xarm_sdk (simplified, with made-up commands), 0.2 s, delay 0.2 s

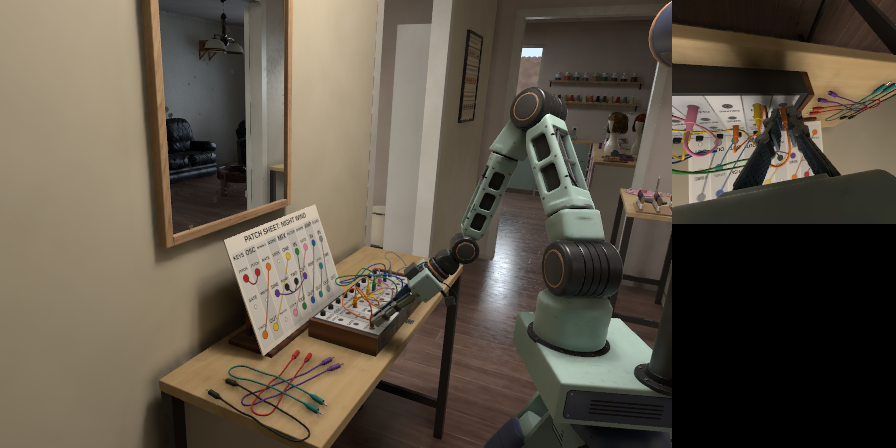R 397 -238 884, 69 1 -72, -3 100 -2, 11. Base. Camera 430 883 1450, 8 -96 -28, -100 -9 3
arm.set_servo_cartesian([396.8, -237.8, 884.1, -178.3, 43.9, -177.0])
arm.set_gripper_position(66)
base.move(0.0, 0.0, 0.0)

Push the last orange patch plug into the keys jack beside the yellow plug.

arm.set_servo_cartesian([395.8, -237.9, 867.4, -178.3, 43.6, -177.1])
arm.set_gripper_position(32)
base.move(0.1, 0.1, 0.0)
